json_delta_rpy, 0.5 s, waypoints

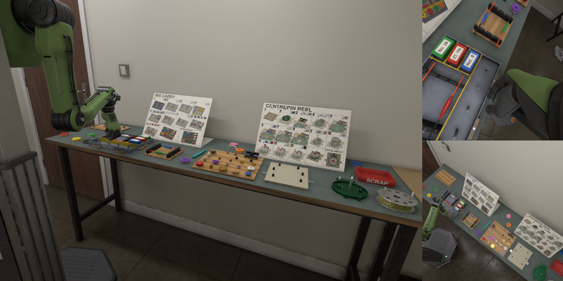R 370 -146 87, 27 54 -80, -35 -71 -60, 14, tips 15 33 124, 24 61 125, 6 62 126, -10 40 66. Base. Camera -706 -748 455, 94 6 -32, 7 -100 3

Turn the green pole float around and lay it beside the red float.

{"arm": {"position": {"x": -13.5, "y": -21.4, "z": -5.4}, "rotation": {"roll": -0.6, "pitch": 0.8, "yaw": -33.6}, "grip": 0.15, "thumb": {"thumb_x": 0.2, "thumb_y": 0.6, "thumb_z": 0.0}, "index": {"index_x": -0.6, "index_y": 0.2, "index_z": 0.5}, "middle": {"middle_x": 0.0, "middle_y": -0.2, "middle_z": -0.1}, "ring": {"ring_x": 0.0, "ring_y": 0.6, "ring_z": -0.4}}, "base": {"forward": -0.2, "left": 0.0, "turn_left": 0.0}}
